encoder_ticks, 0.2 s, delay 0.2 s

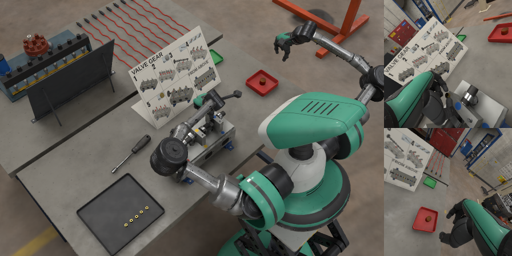R joints 110 87 -75 114 -103 86 -140, 473 -399 251, 0 0 -100, 97 -25 0, 23, tips 15 21 125, 15 73 125, 6 44 74, -10 40 66, -21 39 59. L joints 129 31 -112 112 79 -57 67, 495 -1 153, -1 -1 -100, -94 34 1, 7, tips 18 -31 106, 18 -63 108, 6 -43 74, -10 -41 66, -22 -40 59. Torso joints 226. Base. Camera -263 698 1404, 47 -38 -80, -65 -76 -2
3298,3034,1193,3346,876,3026,456,23,15,21,125,15,73,125,6,44,74,-10,40,66,-21,39,59,3516,2404,769,3325,2941,1404,2813,7,18,-31,106,18,-63,108,6,-43,74,-10,-41,66,-22,-40,59,226,0,0,2048

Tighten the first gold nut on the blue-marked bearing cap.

3297,3035,1192,3346,876,3025,457,23,15,21,125,15,73,125,6,44,74,-10,40,65,-21,39,60,3537,2195,764,3204,3018,1067,3370,7,18,-30,106,18,-63,108,6,-43,74,-10,-41,66,-21,-39,59,226,0,0,2048
